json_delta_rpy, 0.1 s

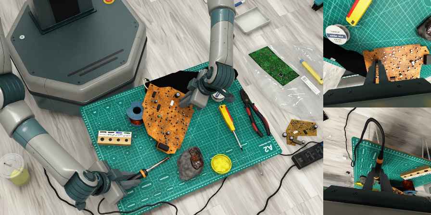R 700 -124 326, -2 60 -80, -100 -4 0, 19. L 544 173 321, -32 -24 -92, 64 -77 -2, 9. Base. Camera 1090 -295 1584, -40 27 -88, 53 85 2

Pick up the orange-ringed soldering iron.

{"right": {"position": {"x": -18.8, "y": -2.9, "z": 4.7}, "rotation": {"roll": -0.2, "pitch": 0.0, "yaw": -2.0}, "grip": 0.00}, "left": {"grip": 0.00}}
